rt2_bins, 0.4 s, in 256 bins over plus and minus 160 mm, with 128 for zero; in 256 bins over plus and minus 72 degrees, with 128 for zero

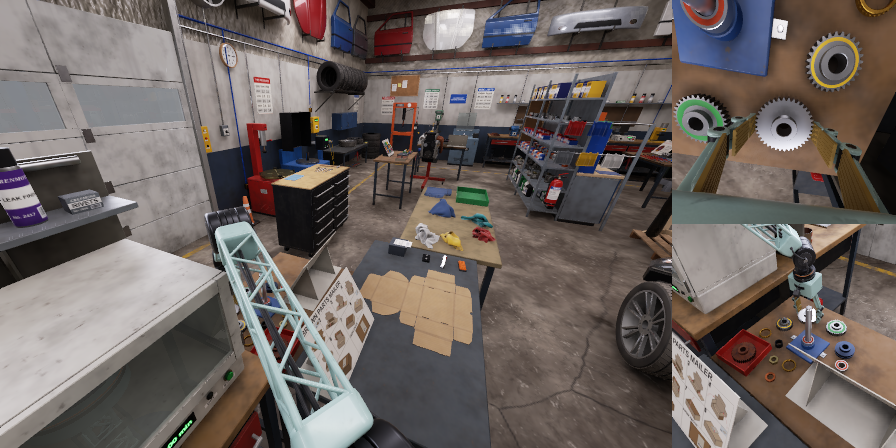R 919 -567 25, 15 0 -99, 0 100 0, 105. Camera 16 125 989, 36 -83 -43, -92 -40 0

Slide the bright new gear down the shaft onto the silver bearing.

0 128 128 132 128 128 128 122
